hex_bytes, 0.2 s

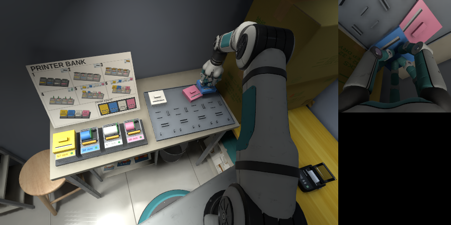R 286 718 685, 0 100 1, -29 -1 96, 10, tips 0 -14 146, 23 -7 146, 7 11 146, -7 10 146, -23 -7 146. Base. Camera 815, 8 83 55, 100 -10 0

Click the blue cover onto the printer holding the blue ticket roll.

A40777735800800800FF7800800800800800800800800800800800800800800800800800800
